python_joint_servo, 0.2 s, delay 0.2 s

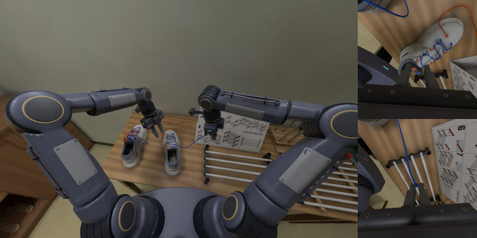R joints 27 34 70 107 -49 98 -8, 365 -169 1055, -10 -26 -96, 93 -38 1, 8. L joints 7 32 24 95 -12 72 77, 419 104 1000, -28 -28 -92, 79 -61 -5, 30. Torso joints 526. Base. Head 0 49. Camera 51 0 1537, 66 0 -75, 0 -100 0
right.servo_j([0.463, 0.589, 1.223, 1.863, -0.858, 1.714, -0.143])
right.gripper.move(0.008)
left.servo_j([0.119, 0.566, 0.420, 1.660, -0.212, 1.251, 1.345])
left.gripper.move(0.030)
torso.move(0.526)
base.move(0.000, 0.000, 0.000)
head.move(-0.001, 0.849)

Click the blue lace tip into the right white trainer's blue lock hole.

right.servo_j([0.386, 0.598, 1.195, 1.840, -0.791, 1.657, 0.071])
right.gripper.move(0.000)
left.servo_j([0.191, 0.521, 0.492, 1.717, -0.244, 1.222, 1.054])
head.move(0.001, 0.849)
